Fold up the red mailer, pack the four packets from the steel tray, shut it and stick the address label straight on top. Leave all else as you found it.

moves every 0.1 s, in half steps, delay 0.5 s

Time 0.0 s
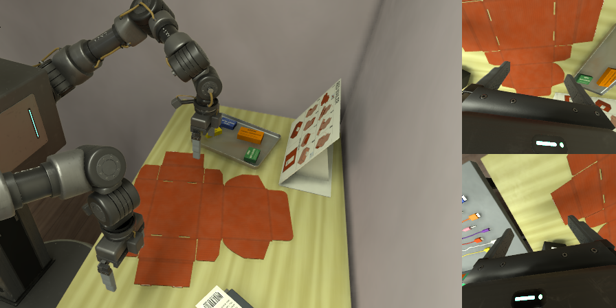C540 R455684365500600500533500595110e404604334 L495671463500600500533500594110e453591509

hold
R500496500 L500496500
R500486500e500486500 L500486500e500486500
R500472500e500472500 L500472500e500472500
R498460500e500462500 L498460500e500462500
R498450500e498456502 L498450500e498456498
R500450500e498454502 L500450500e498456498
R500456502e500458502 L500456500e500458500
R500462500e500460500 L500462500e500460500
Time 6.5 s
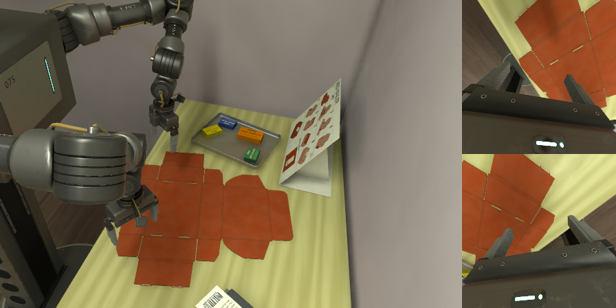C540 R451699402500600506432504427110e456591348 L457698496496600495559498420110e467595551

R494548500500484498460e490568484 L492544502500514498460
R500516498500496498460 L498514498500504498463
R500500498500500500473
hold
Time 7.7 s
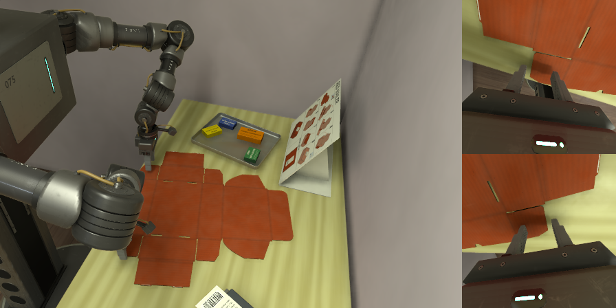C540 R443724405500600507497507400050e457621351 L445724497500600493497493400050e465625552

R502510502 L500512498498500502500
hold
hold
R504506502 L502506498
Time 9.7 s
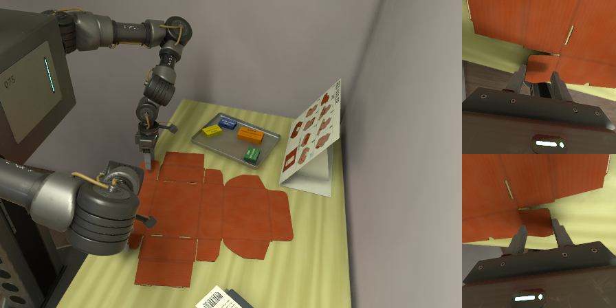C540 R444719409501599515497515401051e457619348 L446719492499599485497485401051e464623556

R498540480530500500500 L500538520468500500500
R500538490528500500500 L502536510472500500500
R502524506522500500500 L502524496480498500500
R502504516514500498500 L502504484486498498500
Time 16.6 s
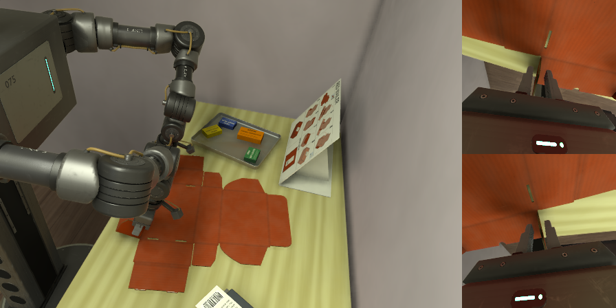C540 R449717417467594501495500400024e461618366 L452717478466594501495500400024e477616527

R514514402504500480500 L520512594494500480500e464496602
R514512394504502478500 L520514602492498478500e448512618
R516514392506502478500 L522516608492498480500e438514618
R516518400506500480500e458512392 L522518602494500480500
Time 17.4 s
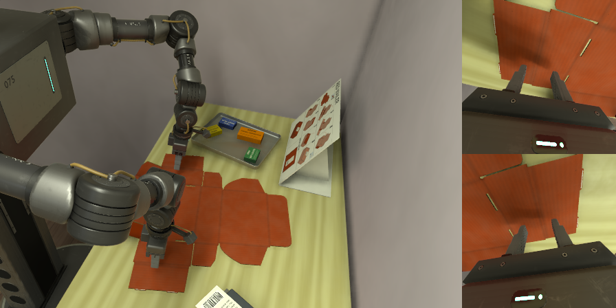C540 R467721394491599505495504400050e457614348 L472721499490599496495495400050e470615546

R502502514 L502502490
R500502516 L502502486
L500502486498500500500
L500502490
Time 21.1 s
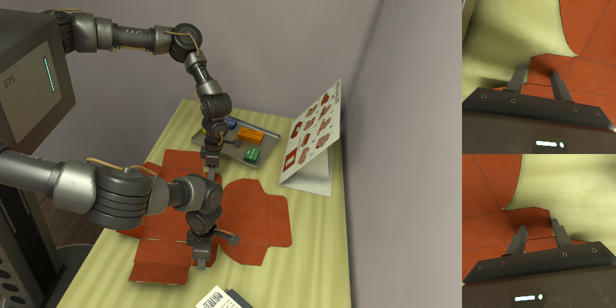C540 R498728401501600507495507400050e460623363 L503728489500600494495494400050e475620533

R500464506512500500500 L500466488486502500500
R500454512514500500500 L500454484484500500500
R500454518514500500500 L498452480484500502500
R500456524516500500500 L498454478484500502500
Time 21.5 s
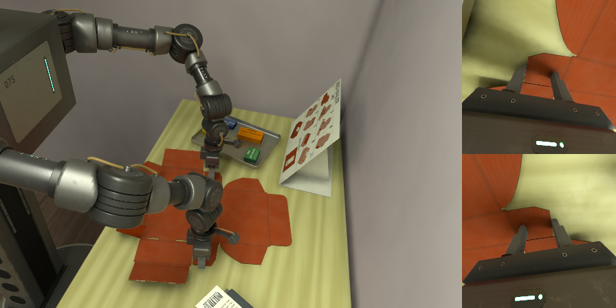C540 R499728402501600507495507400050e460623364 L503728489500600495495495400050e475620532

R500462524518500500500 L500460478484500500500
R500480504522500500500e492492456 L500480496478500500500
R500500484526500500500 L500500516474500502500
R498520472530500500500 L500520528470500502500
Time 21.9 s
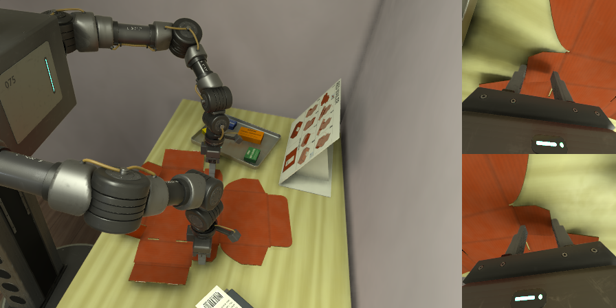C540 R499721402501599513495513401050e459620359 L503721487499599487495487401050e474617536

R498534474532500498500 L500532526468500502500
R500540480530500498500 L500538518468500500500
R500536492526500498500 L500536508472500500500
R500522506520500500500 L500522496480500500500
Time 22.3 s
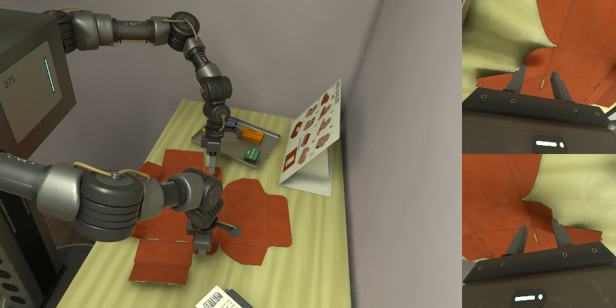C540 R499715404501597526495526403050e458616352 L503715486499597474495474403050e472615543

R500502516514500500500 L498504484488500500500
R502474520 L500478476
R500458520 L500456478498500500500
R500448528 L500446472
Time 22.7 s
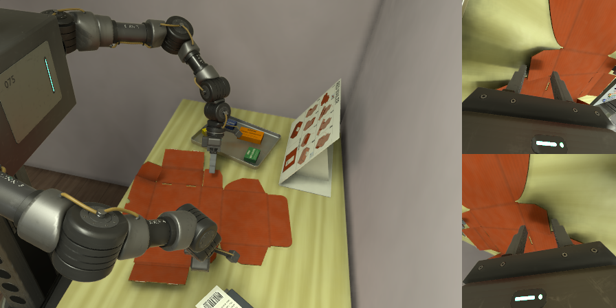C540 R499722400502589546496546411050e453625339 L503722490497589454496454411050e465622554

R500452542 L496450458
R502460558498500500500 L496462442502500500500e522478474
R502472570494500500500 L498472430506500500500
R502488576490500500500 L500488422510500500500
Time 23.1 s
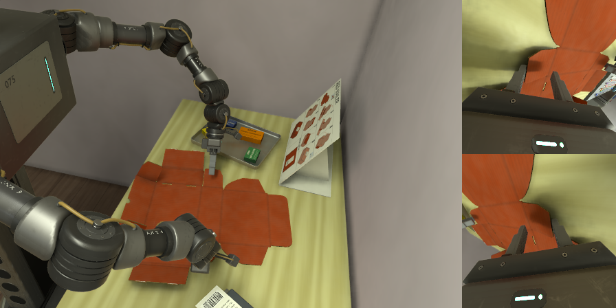C540 R499721403503585553496553415050e451628337 L503721487497585447496447415050e463626555

R502506576488500500500 L498504422512500500500
R502526572486500500500 L496526430514500500500
R502544564486500502500 L496544438514500500500
R502556550486500502500 L498558452514500500500
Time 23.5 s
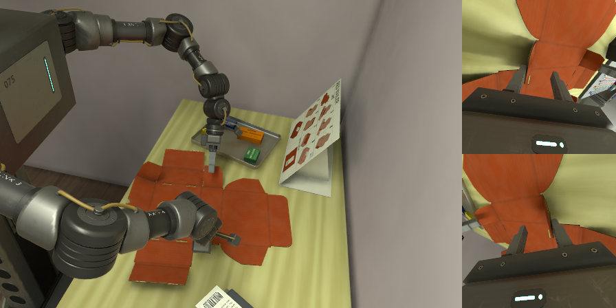C540 R499711412503586552496552414050e453623339 L502712478497586448496448415050e465620554

R502562534486500500500 L500562466514500498500
R500542516490500498500 L500540482510500498500
L500514494
R500504502500500500500
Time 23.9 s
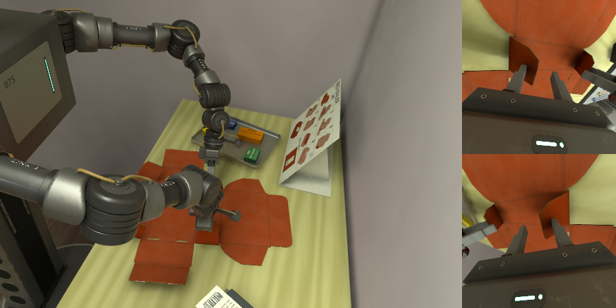C540 R500714428502590543496543410050e458622355 L501714462497590456496456410050e472620540

hold
hold
R500482492490500502500 L500482510512500500500
R498462480478500502500 L500460526524500500500
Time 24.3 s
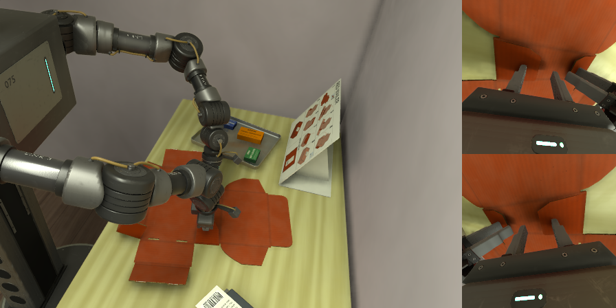C540 R500723434502594535496535407050e460628371 L501723456498593465495465407050e475626527

R498452458470500500500 L498452550532500500500e514436480
R488460440468500500490 L486460568534500500490
R468476438472500500500e506454492 L460476566530500498500
R446492444476500502500 L432492556522500500500
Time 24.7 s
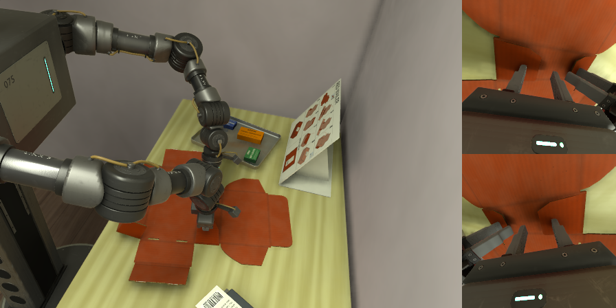C540 R500723434502594534495534406050e460628371 L501723457498594466495466406050e475626526

R424500456482500502500 L410502548516500500500
R410502468488500500500 L398502538512500500500
R404498480492500494500 L394498524508500494500
R404492486494500486500 L392494510502500490500e498500506
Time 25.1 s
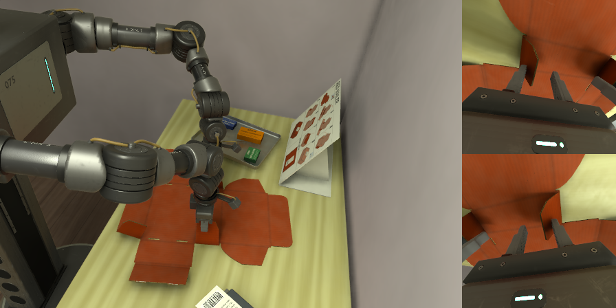C540 R498715424501599514495514401050e461618374 L499715467499599488495488401050e478615523

R406488494496500480500 L394492506500500488500
R408486498498500476500 L394492506500500488500
R414486502500500478500 L400494506500500490500
R426486502500500480500 L414494504500500492500
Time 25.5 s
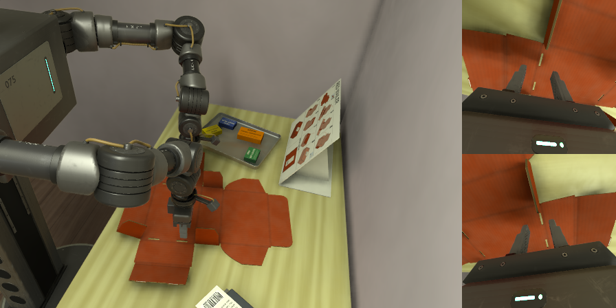C540 R482715416501600502495502400040e461613367 L480715477501600499495499400049e477613529

R456492502500500488500e504494536 L448496502500500494500
R486498500 L482498500
R500500500
hold
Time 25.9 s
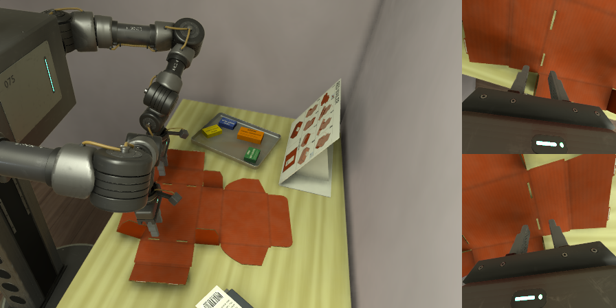C540 R462712415517599499495500400040e461612364 L458713479510599499495500400040e477614527

hold
L498500500
L498500498500500500484
L500502494
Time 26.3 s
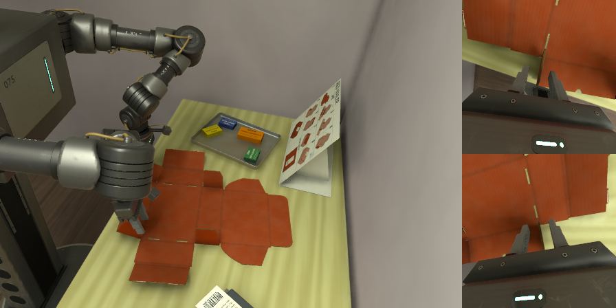C540 R454710415524597499495501400040e462612370 L449712479514599499495499400040e478617518

L504502490
hold
hold
hold
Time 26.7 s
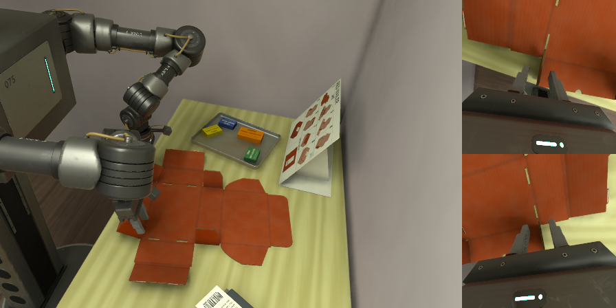C540 R454710415524597499495500400040e462611370 L449712479514599499495500400040e478617518

L500500500500500500476
hold
hold
hold
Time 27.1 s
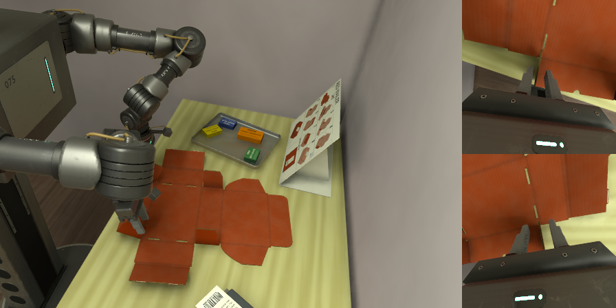C540 R454710415524597499495500400040e462611370 L449713478514599499495500400024e478617517

L504498500502500508500
L510498500502500520500
L516498500502500528500
L520498500500500534500
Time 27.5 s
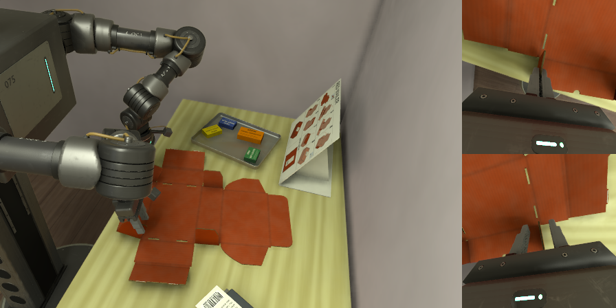C540 R454710415524597499495500400040e462612370 L449713478514599499495500400002e478617517

L520500500500500536500e492488532
L520500500502498536500
L520502500502498534500
L520504500502498534500
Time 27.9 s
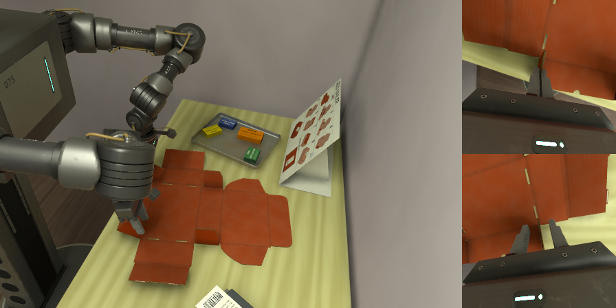C540 R454710415524597499495501400040e462612370 L451712478505600500495500400002e478616521

R500500502500500500484 L520504498502500534500
R504500506 L518506498502500532500
R504500506 L514504500502500524500
R502500504 L506502500502498512500
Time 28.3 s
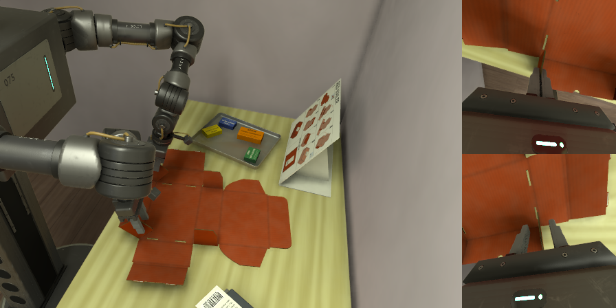C540 R454710415524597499495500400040e462611370 L455712478478598501494500400002e476613529

L500502500
hold
R500500500498500500476
R500500500
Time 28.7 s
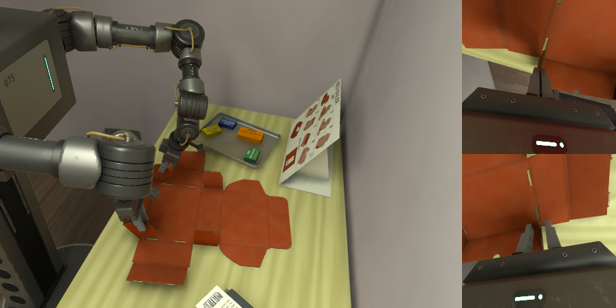C540 R455710416524597499495500400024e462612370 L459712478456590502494499400002e477615526

hold
hold
hold
hold
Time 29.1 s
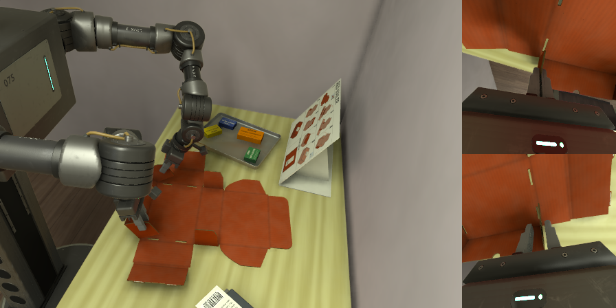C540 R455710416524597499495500400024e462612371 L459713477454589502495500400002e477615525

hold
hold
L500500500500500502528
hold
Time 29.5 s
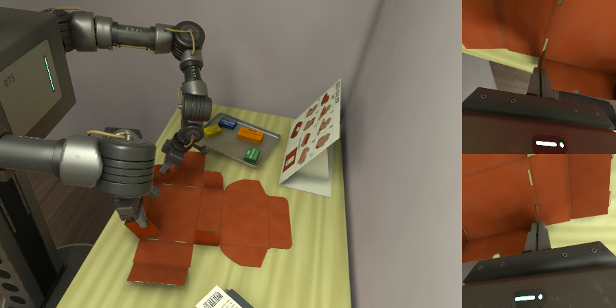C540 R455710416524597498495500400002e462611371 L459713477454589502495500400002e477615525

hold
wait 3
L518502500500500496500
L548506500500500490500
R504502500502500508500 L576508500500500486500
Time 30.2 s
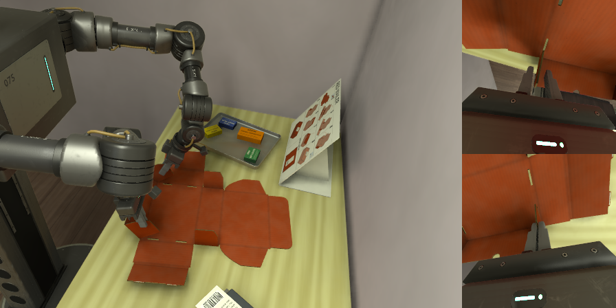C540 R455710416524597498495499400002e462611372 L459713477453588502495499400030e477616524

R510504500502500518500 L590508500500500484500
R516506498502500528500 L596510498500500486500
R520508498502500534500 L594512498500500490500
R520510498502500536500 L590516498500500494500
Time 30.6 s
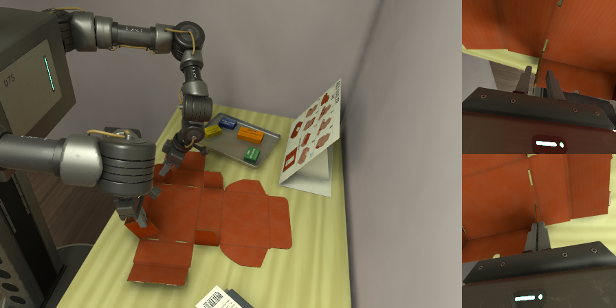C540 R455710416525597498495499400002e462611372 L461713477454589502495500400030e477615524

R518512500500500536500 L584516496
R518512500500500534500 L562512496
R518512500500500534500 L530506498
R516512500500500532500
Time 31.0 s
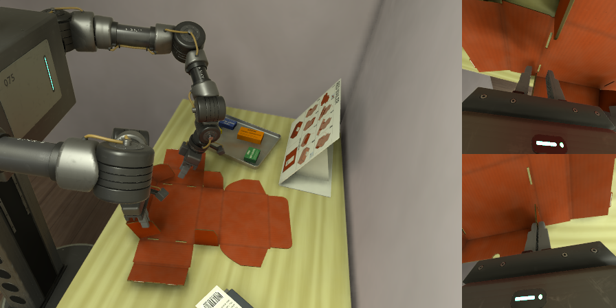C540 R457711416514599499495500400002e461611367 L479715477463593502495500400030e478614519

R512512500500500532500 L498500502500500498500
R508510500500500524500
L500500500
hold
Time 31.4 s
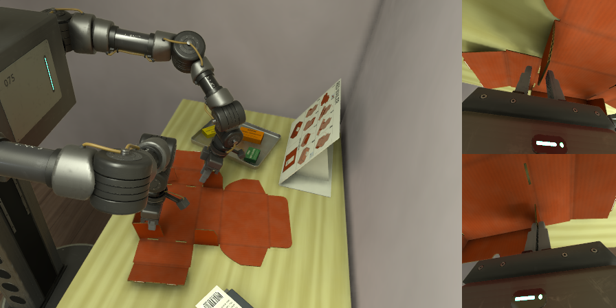C540 R461713416488599500495500400002e461614364 L496718476465594501495500400030e479617507

hold
R500500500 L500500500500500500470
L500500500
hold
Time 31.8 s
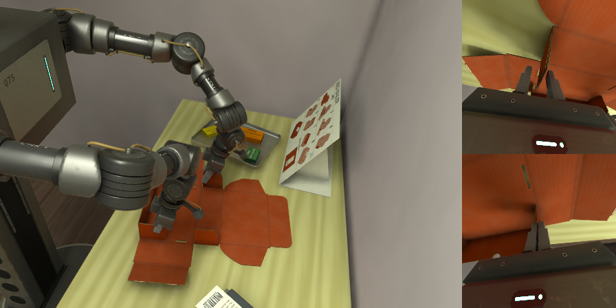C540 R464715416466594502495500400002e461617370 L496718476465594501495500400030e479617506

hold
hold
hold
hold
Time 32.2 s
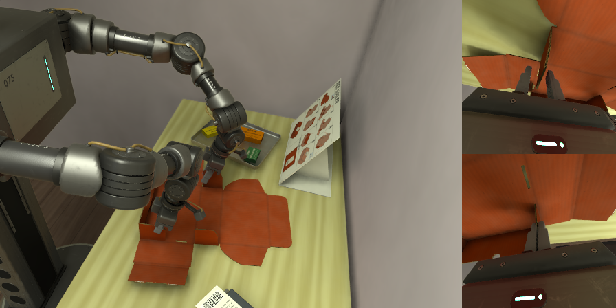C540 R464716416466594502495500400002e461617370 L496718476466594502495500400030e479617506

hold
R498500498500500502500 L496500502502500488500
L490500502502500474500e500478556
L488500504500502466500e496476568
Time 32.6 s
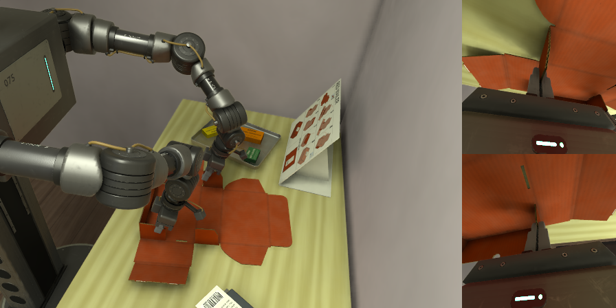C540 R464716416466594502495500400002e461617370 L496718476465594501495499400002e479617506

L488500504498502464500e494480562
L488502502500500464500
L488504500500500464500
L488504500500502462500
L488506500500502462500
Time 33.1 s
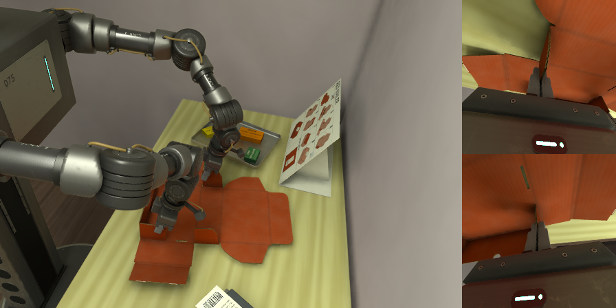C540 R464716416466594502495500400002e461617370 L495718476474596501495500400002e479615512

L488506502500500462500
L488508502500500464500
L490508502500502464500
L490510500500502464500e498536496
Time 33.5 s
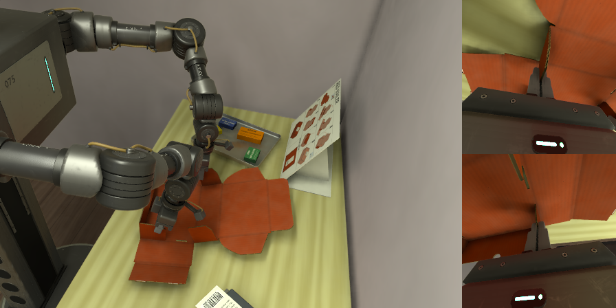C540 R464716416466594502495500400002e461618370 L493718476499600500495500400002e478612523

L490510500500500464500e496550494
L490512500500500464500
L492512500500500466500
L494512500500502470500
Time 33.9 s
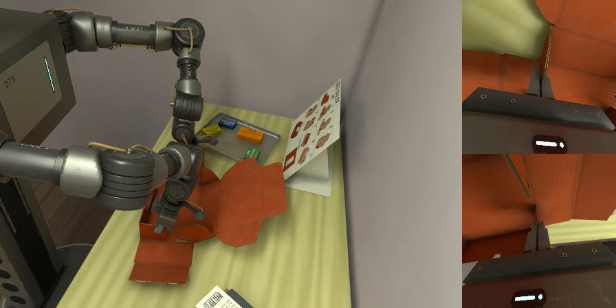C540 R464716416466594502495500400002e461618370 L490719476525597499496500400002e477614526

L498508498500502482500
R500498500500500502532
L502504500
hold
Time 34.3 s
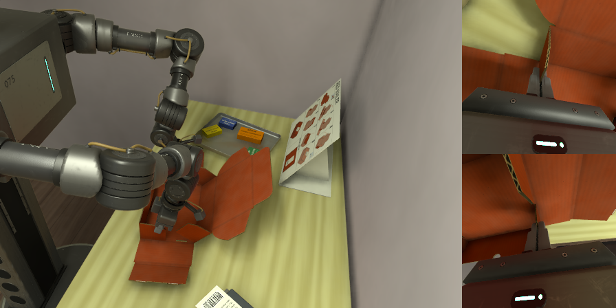C540 R464716416466594502495500400002e461618370 L488720476550587497495500400002e476623524

R500500500
hold
hold
R504500500500500498500
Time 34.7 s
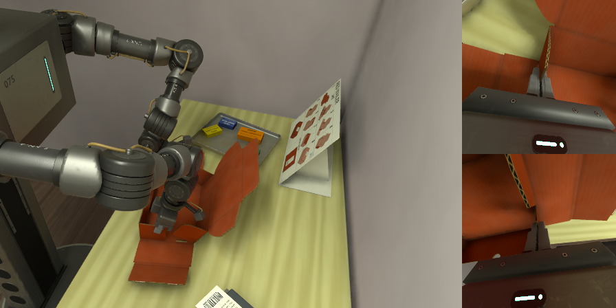C540 R464716416466594502495500400002e461618370 L487721476561579496494500400002e476628520

R512500498500500488500
R524498498500500476500
R530498496498500468500
R534498496498500464500
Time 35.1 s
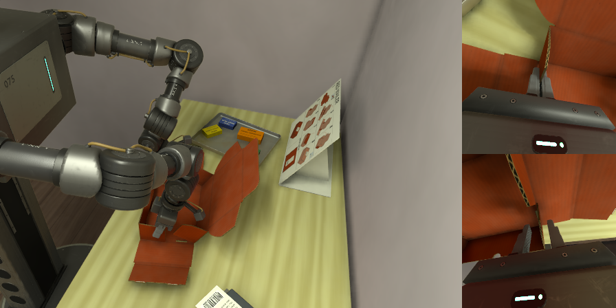C540 R464716416466594502495500400034e461618370 L487721476561579496494500400002e476628520

R536498498500500466500
R538498498500500470500e500482492
R548506498498500478500
R560512500498500484500
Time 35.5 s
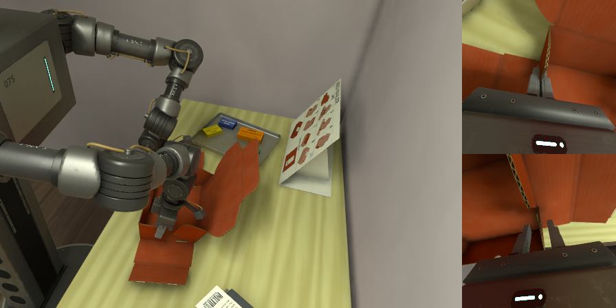C540 R466716416474596502495500400034e461616368 L487721476561579496494500400002e476628520

R564516502500500488500
R560516500500500490500
R536510500
R514502502500500496500
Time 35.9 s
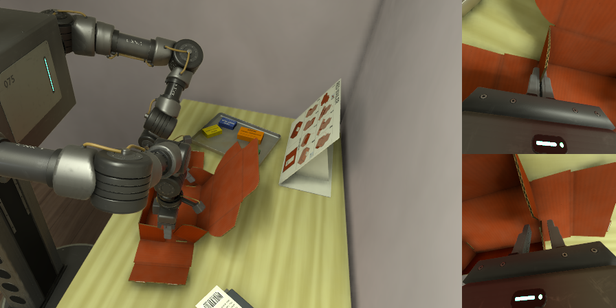C540 R474715415498600500495500400034e461613365 L487721476561579496494500400002e476628520

hold
R500500500500500500466
hold
hold
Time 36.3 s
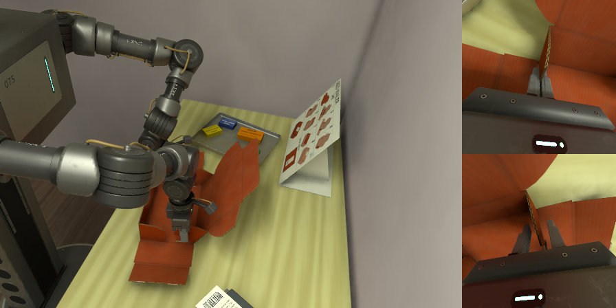C540 R487718414507600499495500400034e461615368 L487721476561579496494500400002e476628520

hold
hold
hold
hold
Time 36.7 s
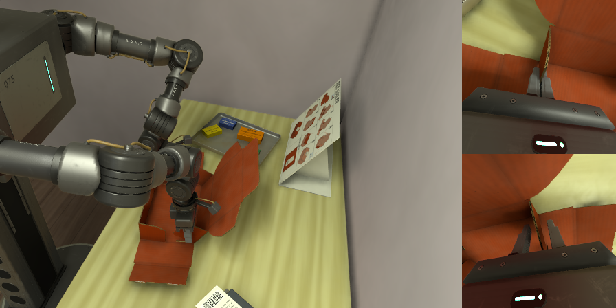C540 R488718415509600499495500400034e461615369 L487721476561579496494500400002e476628520

hold
L500504502500498500518
hold
hold
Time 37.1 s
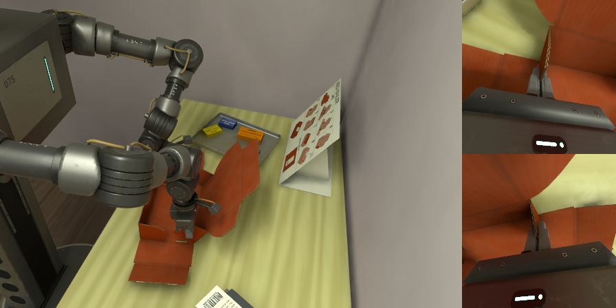C540 R488718415509600500495500400002e461615369 L487721476561579496494500400002e476628520

L500504500502500498500
R500500500500500492500
R496502500498500480500
R492504502498500470500
R490506502498500468500 L500504500
R490506500498498468500
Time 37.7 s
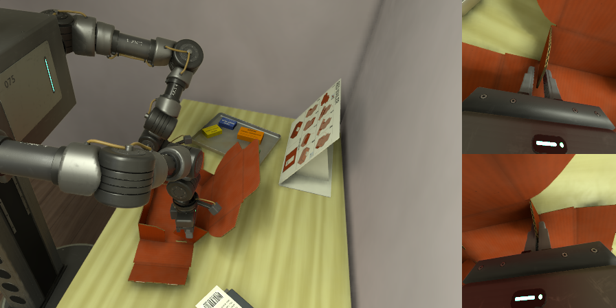C540 R488718415508600500495500400002e461615369 L487721476561579497495499400020e476628520

R490508500500500466500
R492508500498500466500
R492508502498500466500
R492508502498500466500
